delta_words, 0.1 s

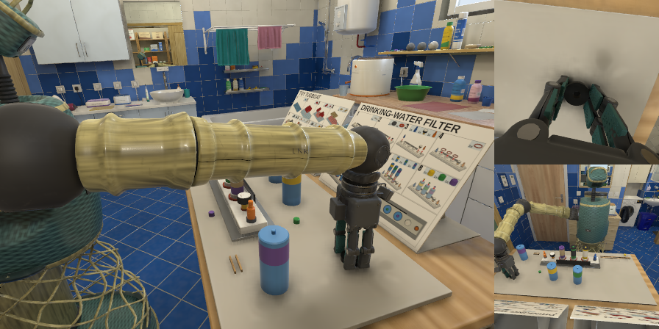R 202 399 467, 0 100 0, 9 0 -100, 39. Base. Camera 431, -2 37 93, 100 5 0

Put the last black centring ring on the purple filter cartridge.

R left 1 up 13 away 2 close 3 B500500500
